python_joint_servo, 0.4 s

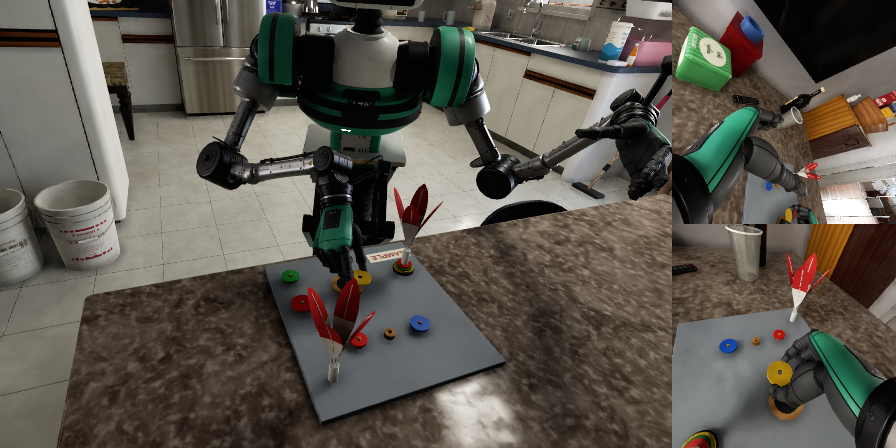R joints 39 24 -51 115 10 -81 84, 499 12 64, 13 42 -90, 96 -29 -1, 23, tips 15 19 125, 15 71 125, 6 44 64, -10 41 58, -21 41 52. L joints 19 29 43 115 79 -82 65, 480 381 332, 43 -90 -9, -87 -44 23, 96, tips 15 12 123, 21 -106 124, 4 -106 125, -13 -107 122, -28 -104 102. Torso joints 238. Camera 1073 -42 541, -84 1 -54, -4 100 7
right.servo_j([0.674, 0.417, -0.891, 2.008, 0.180, -1.419, 1.466])
right.gripper.move(0.023)
right.move_thumb(0.015, 0.019, 0.125)
right.move_index(0.015, 0.071, 0.125)
right.move_middle(0.006, 0.044, 0.064)
right.move_ring(-0.010, 0.041, 0.058)
right.move_little(-0.021, 0.041, 0.052)
left.servo_j([0.324, 0.515, 0.742, 2.007, 1.387, -1.424, 1.137])
left.gripper.move(0.096)
left.move_thumb(0.015, 0.012, 0.123)
left.move_index(0.021, -0.106, 0.124)
left.move_middle(0.004, -0.106, 0.125)
left.move_ring(-0.013, -0.107, 0.122)
left.move_little(-0.028, -0.104, 0.102)
torso.move(0.238)

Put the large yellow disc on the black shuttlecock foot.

right.servo_j([0.593, 0.503, -0.882, 2.128, 0.168, -1.425, 1.488])
right.gripper.move(0.009)
right.move_thumb(0.016, 0.027, 0.124)
right.move_index(0.016, 0.062, 0.124)
right.move_ring(-0.011, 0.043, 0.057)
left.servo_j([0.324, 0.515, 0.742, 2.007, 1.387, -1.424, 1.138])
